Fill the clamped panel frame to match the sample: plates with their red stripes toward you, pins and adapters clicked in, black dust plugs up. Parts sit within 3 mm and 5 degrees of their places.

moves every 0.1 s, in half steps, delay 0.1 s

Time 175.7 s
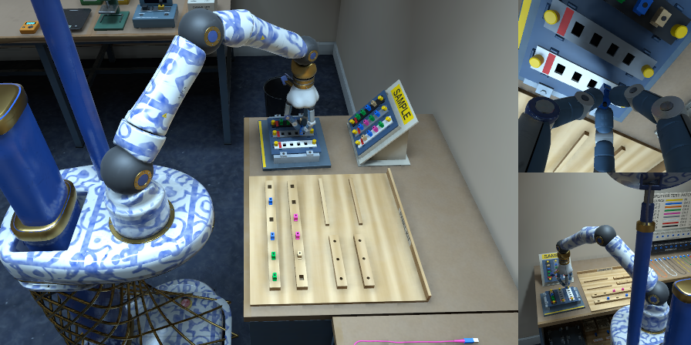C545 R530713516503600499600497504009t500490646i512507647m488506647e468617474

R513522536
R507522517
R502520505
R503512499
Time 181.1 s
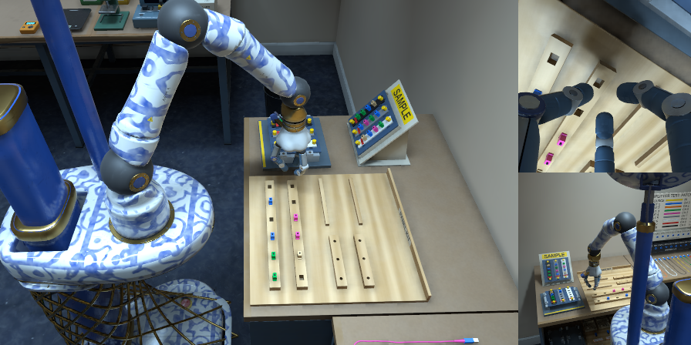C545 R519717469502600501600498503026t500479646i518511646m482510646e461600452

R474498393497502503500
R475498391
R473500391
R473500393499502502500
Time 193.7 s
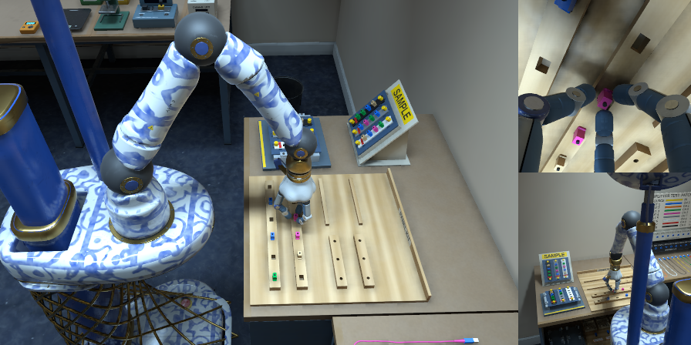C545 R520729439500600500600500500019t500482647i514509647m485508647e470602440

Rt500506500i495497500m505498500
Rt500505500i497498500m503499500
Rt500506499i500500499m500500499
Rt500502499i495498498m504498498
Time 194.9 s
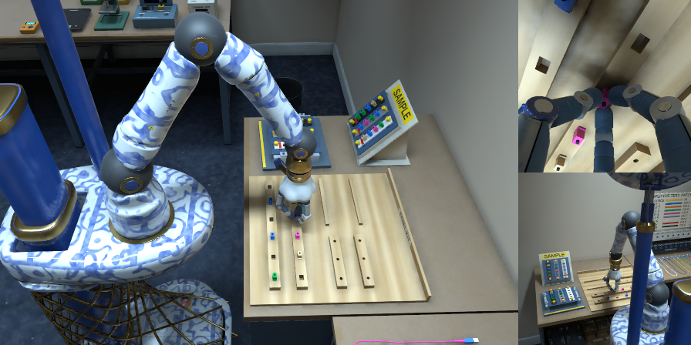C545 R520727439501600500600499500009t500489646i511506647m488506647e469601440

R499448515
R500440530
R501446558
R502460584500498500500
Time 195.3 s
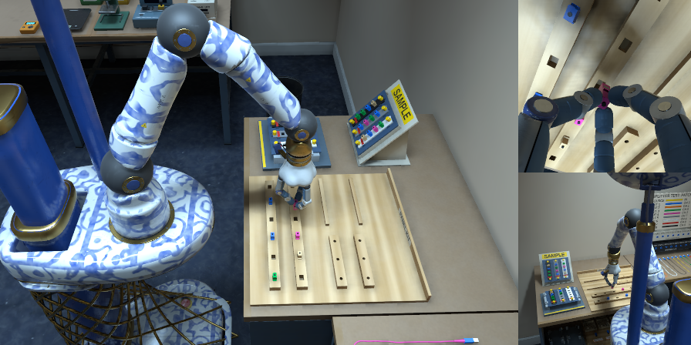C545 R520715446501600500600499500009t500489646i511506647m488506647e461596441

R501478598
R502490603
R501498604
R501500604501498498500
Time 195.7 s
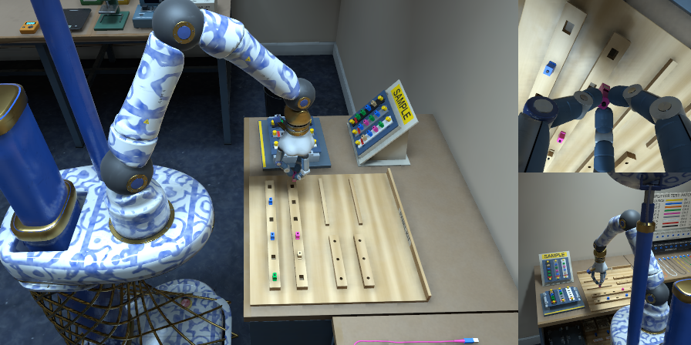C545 R520712465501600499600499501009t500489646i511506647m488506647e460597447

R501500604e502518549
R501500604e501522551
R501500604503498499500
R502500603
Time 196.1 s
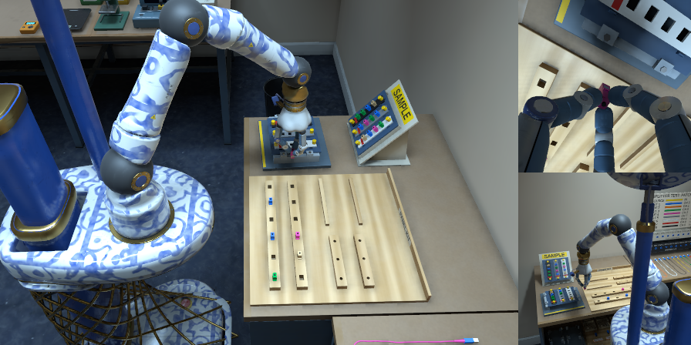C545 R521712492501600499600499502009t500489646i511506647m488506647e461603460

R501500598
R501502594501498498500
R501504581501498496500i491497496m509497496
R501508568
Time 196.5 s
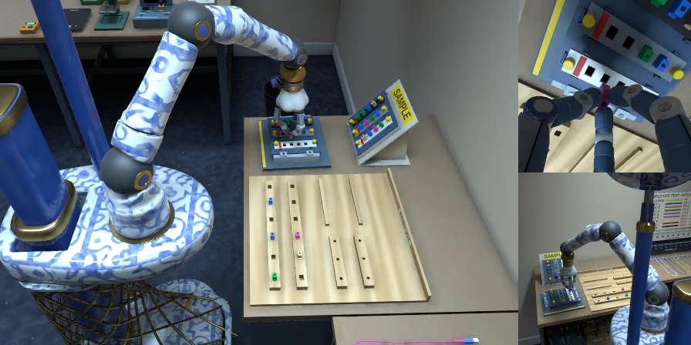C545 R521713510502600499600498503009t500489646i511506647m488506647e462609468

R501514551
R500520536
R500522519
R501520504
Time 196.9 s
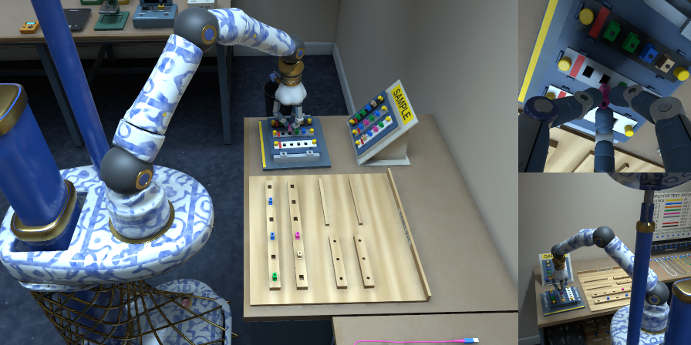C545 R521717520503600499600498503009t500489646i511507647m488507647e464615475

R500510500
hold
R501500498
R501500498
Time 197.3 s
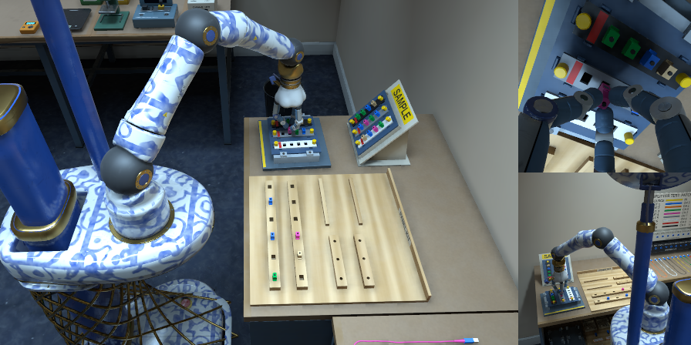C545 R521719520503600500600497503009t500489646i511507647m488507647e464616475

hold
R500500500
R500502500502498501500
hold
R501502498
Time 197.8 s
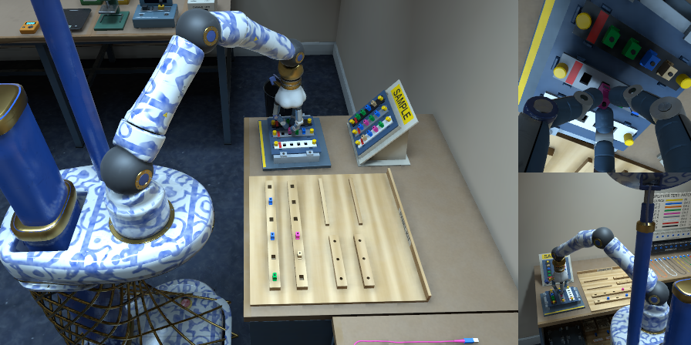C545 R521719520503600501600497504009t500489646i511507647m488507647e464616475

R501504498
R500504500
R500504500
R500506500
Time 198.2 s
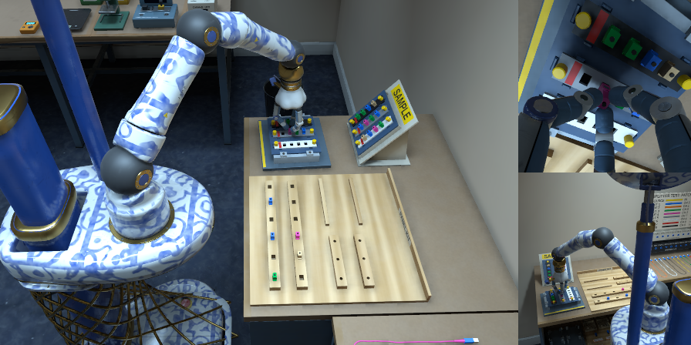C545 R521720520503600501600497504009t500489646i511507647m488507647e465616475

hold
hold
hold
R500504500t500508496i486493492m514495493
R500510500t500513494i480490488m520492489
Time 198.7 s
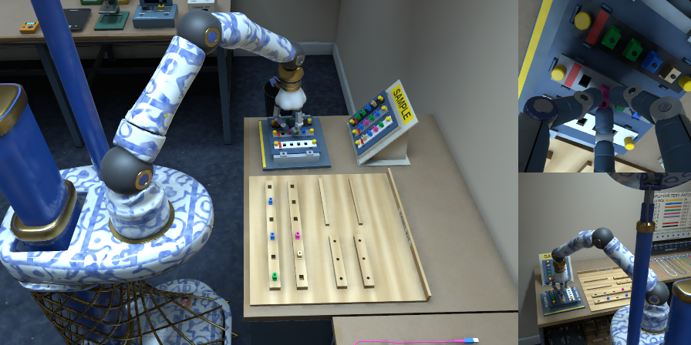C545 R521721520503600501600497504009t500489646i511507647m488507647e465617475

R500510500t500513493m520491488
R500508500
R500510500i480490487
R500514500
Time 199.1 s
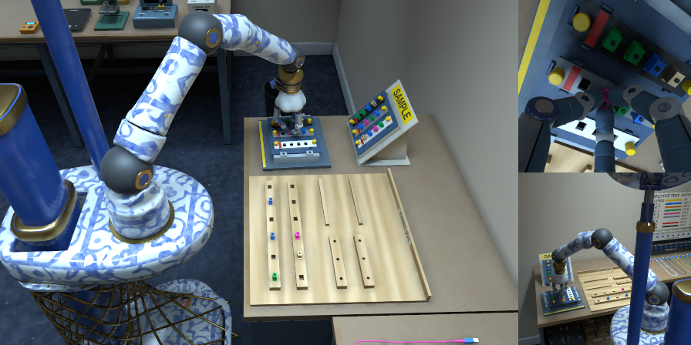C545 R521723520503600501600497504008t500490646i511506647m489507647e466618476

R500516500i480490488
R500518500
hold
Ri481489489m519489489
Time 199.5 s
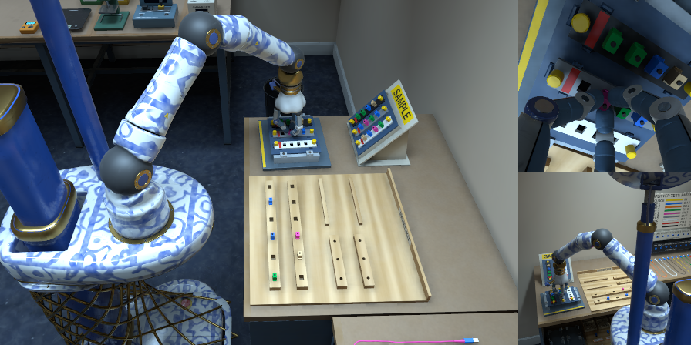C545 R521724520503600501600497504007t500491645i511506646m488506646e466618476

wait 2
R500504500
R500494500i482490490m518490490
R500494500
R500494500t500510495i484491490m516491491
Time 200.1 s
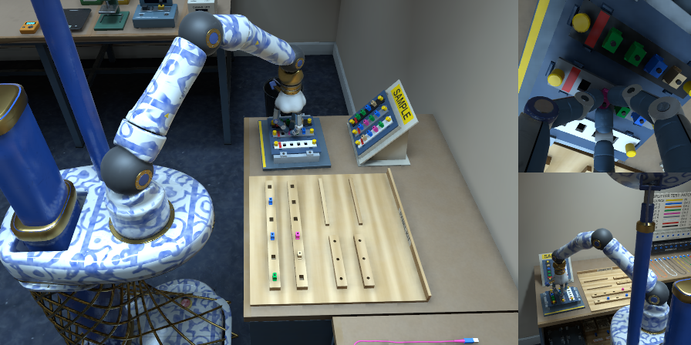C545 R521723520503600501600497504008t500490646i511505647m488506647e466618476

Ri485492491m515492492
Rt500509496i486493492m514493493
Rt500506497i490495495m510495495
R500498500t500502499i497498498m504498498
R500500500t500500499i501500500m500500499
Rt500499500i501501500m499501500
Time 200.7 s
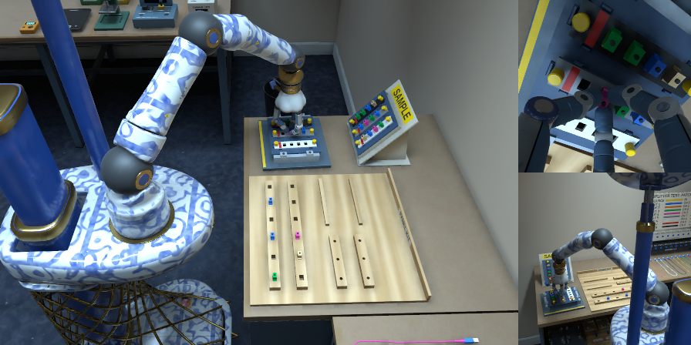C545 R521723520503600501600497504010t500488647i512506647m487506647e466618476

R500496500t500499500i501501500m499501500
R499482497t500498500i502501500m498501500
R498470493t500494499i505503499m496503499
R492474469t500492499i506504499m495503499
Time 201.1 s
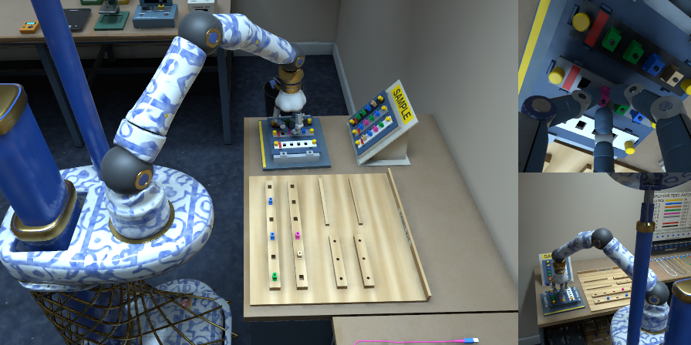C545 R521720520503600501600497504014t500486647i514507648m485507647e465616475

R485484441t500494500
R480492420499502502500i502502500m498502500
R475496408
R475498404499502502500
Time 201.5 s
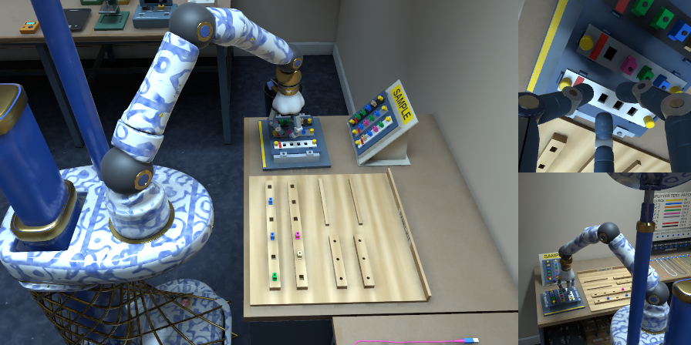C545 R517717506502600501600497503026t500479646i518510647m481510646e461606465

R474498401
R474498401497502501500
R474500401497502503500
R474500401497502503500e482476462
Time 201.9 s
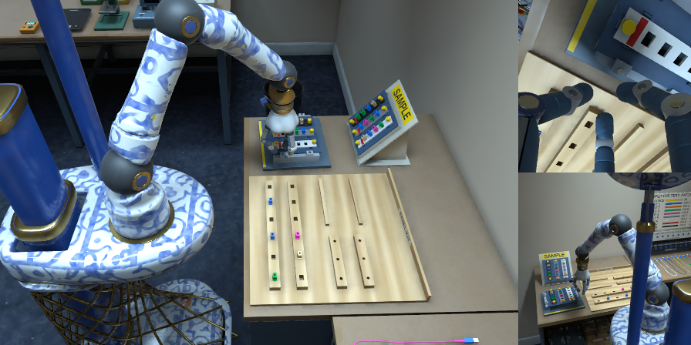C545 R511717485502600501600498502026t500479646i518510647m481511646e457598454

R475502402
R478506407499502502500
R479512416
R482520430497502503500
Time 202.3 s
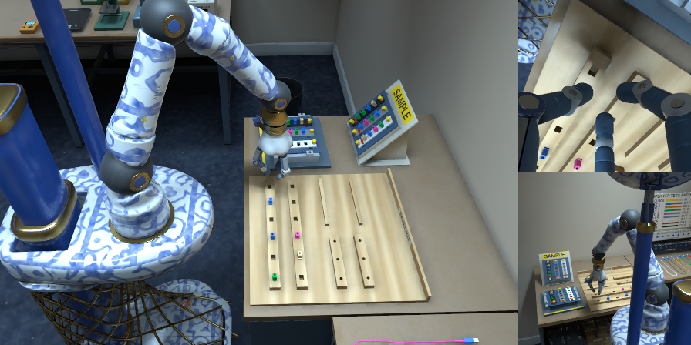C545 R506718464501600501600499501026t500479646i518510647m481511646e454594445

R486528444
R491536465
R496538486
R499532497
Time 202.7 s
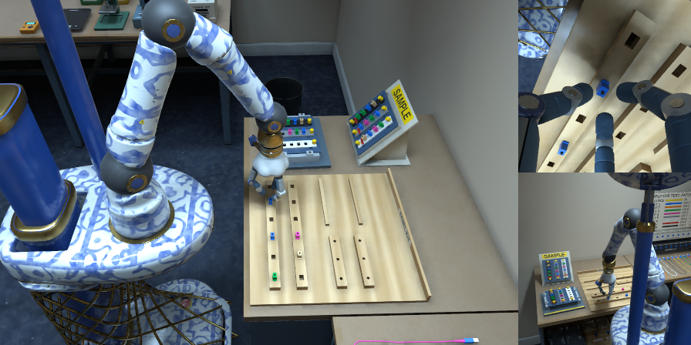C545 R503725454500600500600500500026t500479646i518510647m481511646e458596445

R500522500
R500510500
hold
hold
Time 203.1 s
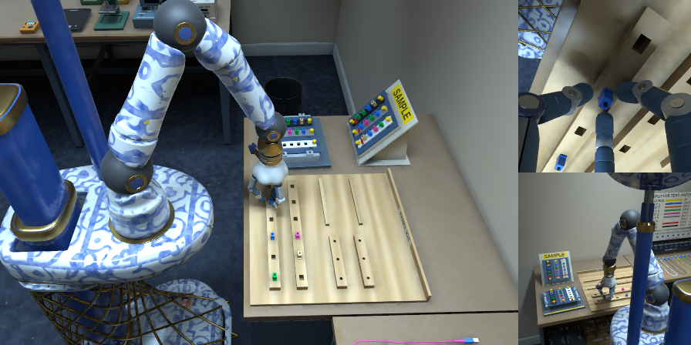C545 R503729453500600499600500500026t500479646i518510647m481511646e460597446

hold
Rt500505500i495498500m504498500
hold
Rt500505500i495497500m504498500
Rt500505500i495497500m504497500
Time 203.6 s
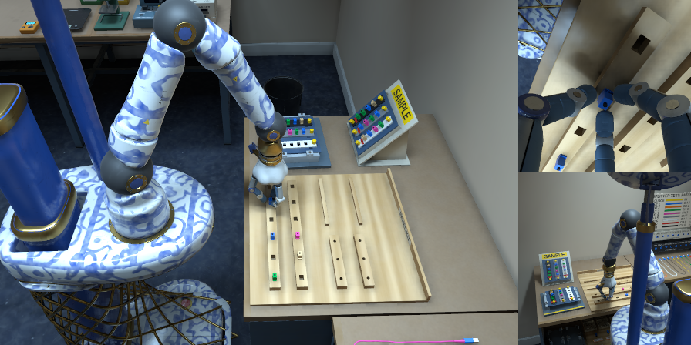C545 R503729454500600500600500500018t500484646i514509647m485509647e460597446

Rt500504500i495497500m504497500
Rt500505500i495497500m504497500
Rt500505500i499500499m500500499
Rt500503500i500500499m500501499
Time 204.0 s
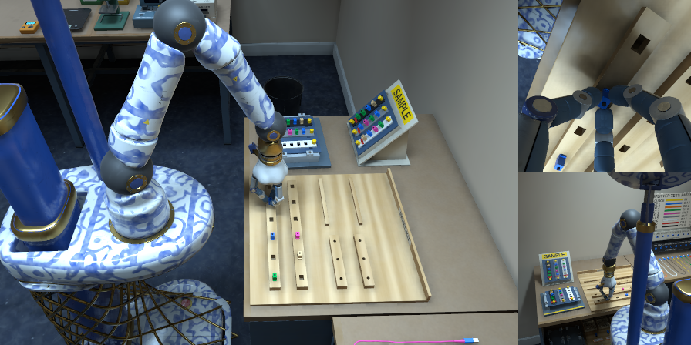C545 R503728454500600500600500500011t500489647i512507648m486507647e460597446

Rt500502498i493496496m507497497
Rt500504497i489493495m511494496
Ri490494495m510494496
Ri491496496m509496496
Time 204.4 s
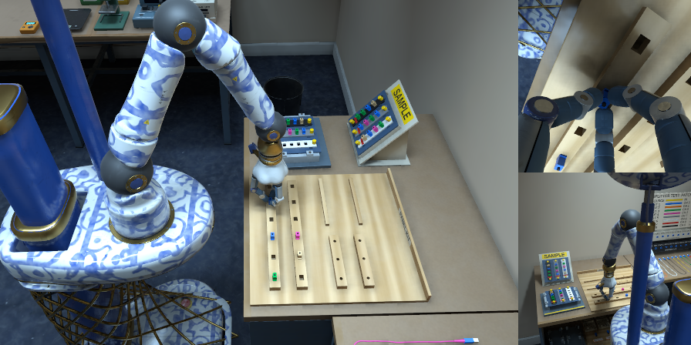C545 R503729454500600500600500500009t500489646i511506647m487507647e460597446

hold
hold
R500484500
R499466502
R500448511
